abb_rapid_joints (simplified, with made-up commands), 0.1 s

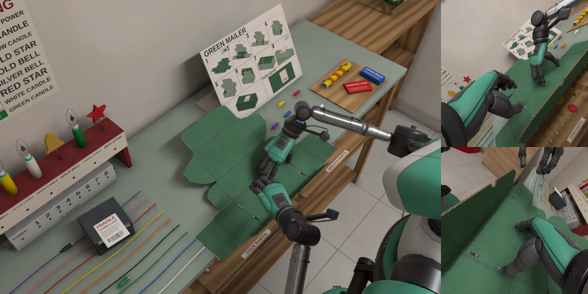R joints 34 47 -21 94 84 -81 -59, 493 -235 15, 2 2 -100, 21 98 2, 96, tips 15 -10 122, 21 105 124, 4 107 125, -13 107 122, -28 104 102. L joints 39 31 -54 132 12 -63 35, 443 -51 124, 39 -26 -89, -68 56 -46, 43, tips 16 -29 124, 20 -83 127, 4 -90 126, -12 -94 122, -28 -95 107. Torso joints 220. Base. Camera 221 587 1142, 33 -55 -76, -86 -51 0
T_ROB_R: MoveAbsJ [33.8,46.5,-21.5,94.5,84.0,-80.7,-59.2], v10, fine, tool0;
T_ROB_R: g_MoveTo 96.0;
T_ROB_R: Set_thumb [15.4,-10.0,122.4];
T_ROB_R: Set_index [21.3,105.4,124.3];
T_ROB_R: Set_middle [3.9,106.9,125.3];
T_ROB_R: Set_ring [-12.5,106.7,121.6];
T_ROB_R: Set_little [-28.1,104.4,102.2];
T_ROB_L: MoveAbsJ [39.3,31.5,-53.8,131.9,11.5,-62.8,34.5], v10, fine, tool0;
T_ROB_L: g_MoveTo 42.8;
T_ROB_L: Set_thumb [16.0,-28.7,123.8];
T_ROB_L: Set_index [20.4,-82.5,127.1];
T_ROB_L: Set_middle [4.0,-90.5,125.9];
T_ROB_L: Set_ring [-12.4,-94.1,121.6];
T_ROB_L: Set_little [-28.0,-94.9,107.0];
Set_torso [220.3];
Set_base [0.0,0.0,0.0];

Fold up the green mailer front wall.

T_ROB_R: MoveAbsJ [34.2,46.3,-22.6,93.6,82.8,-81.2,-59.2], v60, fine, tool0;
T_ROB_R: g_MoveTo 86.2;
T_ROB_R: Set_thumb [15.4,-8.0,123.6];
T_ROB_R: Set_index [20.7,105.5,123.9];
T_ROB_R: Set_middle [4.9,93.1,127.3];
T_ROB_R: Set_ring [-12.6,106.7,121.6];
T_ROB_L: MoveAbsJ [46.7,37.2,-51.4,127.3,33.3,-60.6,23.2], v300, fine, tool0;
T_ROB_L: g_MoveTo 70.5;
T_ROB_L: Set_thumb [15.0,-5.7,123.8];
T_ROB_L: Set_index [21.4,-87.5,125.1];
T_ROB_L: Set_middle [4.0,-87.5,124.9];
T_ROB_L: Set_ring [-12.4,-88.1,121.6];
T_ROB_L: Set_little [-28.0,-89.9,109.0];
Set_base [0.1,0.1,0.0];
